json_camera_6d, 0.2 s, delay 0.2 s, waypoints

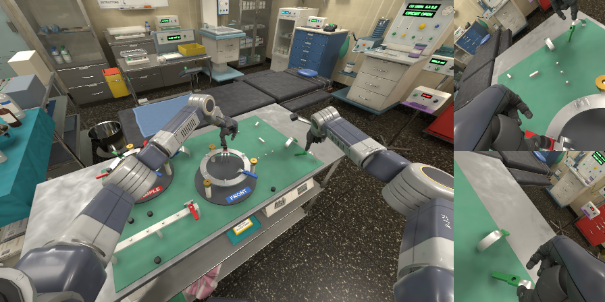R 373 -25 785, 0 73 68, 53 -58 62, 17, tips 15 25 124, 15 70 125, 7 43 74, -10 40 66, -21 39 60. L 9 -47 749, -1 73 69, -72 48 -51, 16, tips 13 -25 123, 15 -69 125, 7 -43 74, -10 -40 66, -21 -39 59. Base. Camera 606, 0 -73 -68
{"right": {"position": [0.373, -0.025, 0.785], "rotation": [-0.847, -0.360, 0.390, 0.531, -0.578, 0.620], "gripper": 0.017, "thumb": [0.015, 0.025, 0.124], "index": [0.015, 0.070, 0.125], "middle": [0.007, 0.043, 0.074], "ring": [-0.010, 0.040, 0.066], "little": [-0.021, 0.039, 0.060]}, "left": {"position": [0.009, -0.047, 0.749], "rotation": [0.696, 0.497, -0.518, -0.718, 0.476, -0.508], "gripper": 0.016, "thumb": [0.013, -0.025, 0.123], "index": [0.015, -0.069, 0.125], "middle": [0.007, -0.043, 0.074], "ring": [-0.010, -0.040, 0.066], "little": [-0.021, -0.039, 0.059]}, "base": [0.000, 0.000, 0.000]}

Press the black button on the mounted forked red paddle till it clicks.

{"right": {"position": [0.373, -0.025, 0.791], "rotation": [-0.850, -0.354, 0.391, 0.527, -0.579, 0.622], "gripper": 0.018, "thumb": [0.015, 0.025, 0.124], "index": [0.015, 0.070, 0.125], "middle": [0.007, 0.044, 0.074], "ring": [-0.010, 0.040, 0.066], "little": [-0.021, 0.039, 0.060]}, "left": {"position": [0.007, -0.030, 0.766], "rotation": [0.690, 0.495, -0.527, -0.723, 0.466, -0.509], "gripper": 0.017, "thumb": [0.015, -0.024, 0.125], "index": [0.015, -0.069, 0.125], "middle": [0.006, -0.044, 0.073], "ring": [-0.010, -0.040, 0.066], "little": [-0.021, -0.039, 0.059]}, "base": [0.000, 0.000, 0.000]}
